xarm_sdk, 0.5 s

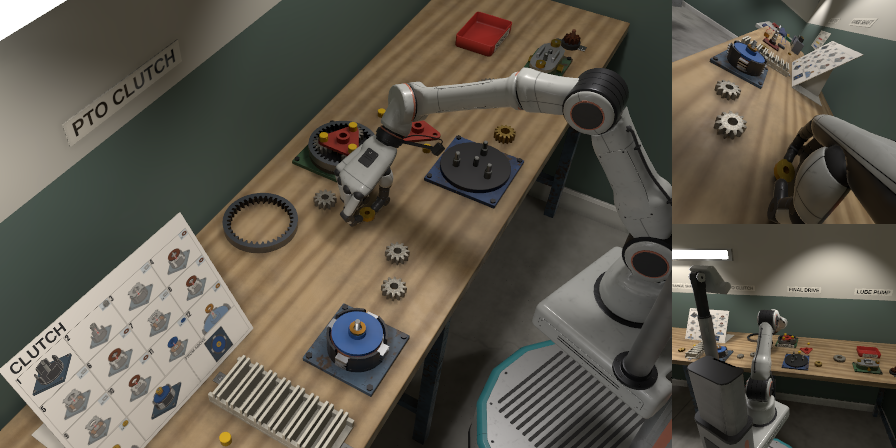R 580 353 8, -1 4 -100, -5 100 4, 16, tips 24 39 154, 25 91 156, 9 61 94, -14 58 84, -30 58 75. Base. Camera -320 1146 1275, 54 -42 -73, -62 -79 0
arm.set_servo_cartesian([579.9, 352.5, 8.5, 177.8, -0.6, -176.9])
arm.set_gripper_position(97)
arm.move_thumb(23.8, 39.4, 153.8)
arm.move_index(24.5, 91.2, 155.8)
arm.move_middle(9.2, 61.3, 93.5)
arm.move_ring(-13.8, 58.0, 83.5)
arm.move_little(-30.5, 58.0, 75.3)
base.move(0.0, 0.0, 0.0)

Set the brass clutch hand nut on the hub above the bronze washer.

arm.set_servo_cartesian([566.0, 365.2, 99.1, 177.7, -0.4, -175.0])
arm.set_gripper_position(7)
arm.move_thumb(25.0, 52.7, 149.2)
arm.move_index(26.4, 78.7, 150.3)
arm.move_middle(9.2, 63.6, 88.8)
arm.move_ring(-14.9, 60.8, 79.8)
arm.move_little(-30.3, 58.7, 73.2)
base.move(-0.1, 0.0, 0.0)
